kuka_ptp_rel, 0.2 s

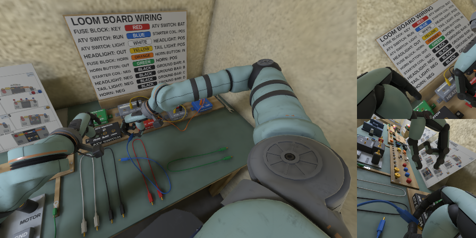R joints 69 73 -75 119 90 -34 33, 438 -126 113, -11 28 -95, 73 68 11, 2, tips 15 28 90, 16 48 91, 6 38 53. L joints 56 30 -50 120 41 -85 91, 476 -46 180, 31 -37 -88, -85 31 -43, 12, tips 13 -22 104, 13 -57 105, 5 -36 62. Torso joints 279. Base. Head -38 43. Camera 104 -52 546, 51 -45 -73, -61 -79 6

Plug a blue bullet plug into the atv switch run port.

R: PTP_REL {A1 0.35, A2 0.06, A3 -0.04, A4 0.95, A5 -5.61, A6 -2.69, A7 13.78}
R: GRIP(0.0)
L: PTP_REL {A1 -4.25, A2 -2.23, A3 -3.53, A4 3.58, A5 -11.98, A6 6.25, A7 -0.05}
L: GRIP(12.1)
